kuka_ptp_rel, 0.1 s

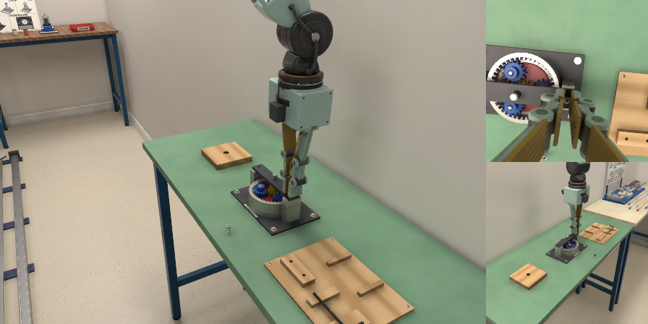R joints 21 45 94 0 41 169, 805 -304 101, 0 0 -100, -18 -98 0, 9. Torso joints 155. Base. Camera 256 -854 575, 52 71 -47, 80 -59 0

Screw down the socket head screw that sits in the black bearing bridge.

GRIP(17.6)
